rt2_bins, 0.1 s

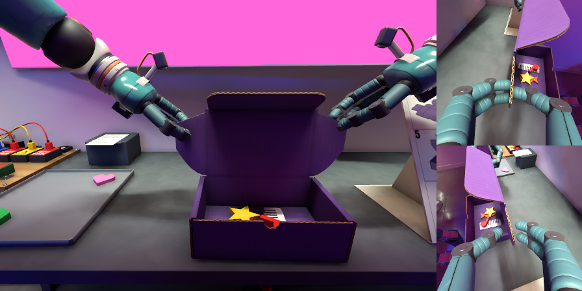R 568 -218 177, 19 72 -67, 97 -25 0, 21, tips 0 -20 145, 12 18 146, -12 20 146. L 581 51 147, 8 -76 -65, -99 -11 1, 0, tips 0 10 129, 12 -4 130, -12 -5 130. Base. Head 0 17. Camera 201 0 246, 96 0 -30, 0 -100 0

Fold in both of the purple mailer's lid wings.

0 128 130 124 130 127 131 227 128 128 128 128 128 128 128 127 128 128 128 128 128 128 128 255 128 128 128 128 128 128 128 128 128 128 128 128 128 128
